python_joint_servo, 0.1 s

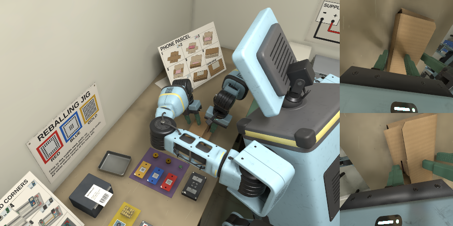R joints 120 13 -98 115 79 -82 -7, 395 16 37, 13 5 -99, 93 33 14, 0. L joints 117 19 -95 81 109 -88 -10, 489 48 41, -34 -11 -93, -88 -31 36, 45. Torso joints 375. Base. Camera -82 732 1017, 51 -47 -72, -67 -74 0
right.servo_j([2.086, 0.230, -1.705, 2.000, 1.378, -1.428, -0.115])
right.gripper.move(0.000)
left.servo_j([2.035, 0.324, -1.652, 1.416, 1.901, -1.531, -0.166])
left.gripper.move(0.045)
torso.move(0.375)
base.move(0.000, 0.000, 0.000)

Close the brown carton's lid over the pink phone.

right.servo_j([2.077, 0.228, -1.716, 1.986, 1.367, -1.420, -0.123])
left.servo_j([2.037, 0.330, -1.647, 1.450, 1.902, -1.527, -0.138])
